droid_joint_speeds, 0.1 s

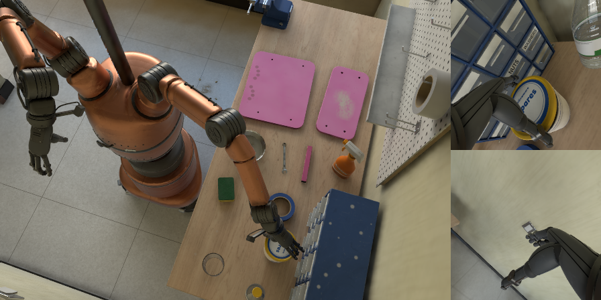R joints -49 21 2 80 -43 72 55, 423 73 583, 0 0 -100, 100 0 0, 81, tips 13 -10 103, 18 89 104, 3 90 105, -11 90 102. L joints 61 50 8 66 121 -22 -120, 376 719 121, 2 -9 -100, -29 -95 8, 81, tips 12 18 100, 21 -114 89, 3 -112 99, -14 -121 83. Torso joints 294. Camera 643 626 1519, -37 -13 -92, -31 95 -1

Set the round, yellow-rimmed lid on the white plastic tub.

[-0.01, 0.01, 0.00, -0.01, 0.00, 0.01, 0.01, 0.00, 0.000, 0.000, 0.000, 0.000, 0.000, 0.000, 0.000, 0.000, 0.000, 0.000, 0.000, 0.000, 0.04, 0.05, 0.05, -0.05, 0.03, -0.02, -0.07, 0.00, 0.000, 0.000, 0.000, 0.000, 0.000, 0.000, 0.000, 0.000, 0.000, 0.000, 0.000, 0.000, 0.000]
